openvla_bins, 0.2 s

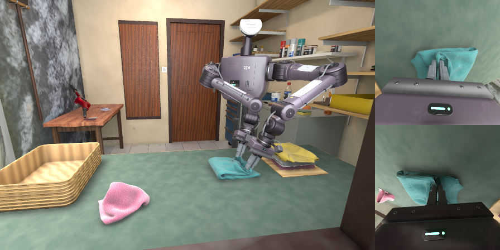R 263 157 977, -35 93 -14, 91 37 16, 3. L 279 189 861, -42 87 25, -90 -36 -24, 7. Base. Camera 453, 0 -96 -27

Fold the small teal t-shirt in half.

128 128 128 128 128 128 5 128 128 128 128 128 128 19 128 128 128
